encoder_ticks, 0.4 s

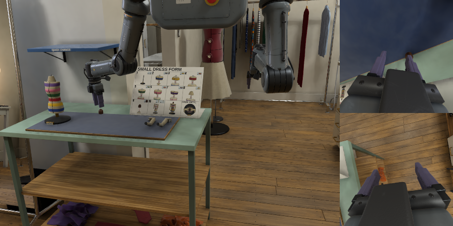R joints -17 6 -10 121 14 -74 -2, 429 -220 996, 50 0 -87, 0 -100 0, 94. L joints 12 17 60 65 -27 -86 110, 335 651 887, 5 -4 -100, 60 80 0, 52. Torso joints 611. Base. Camera -1108 -213 1327, 91 28 -30, 28 -96 -4
1859,2112,1932,3427,2203,1204,2024,94,2187,2244,2726,2791,1738,1064,3295,52,611,0,0,2048

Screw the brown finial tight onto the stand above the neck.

1858,2112,1933,3428,2202,1204,2023,94,2264,2343,2574,2583,1871,1163,3352,52,611,0,0,2048
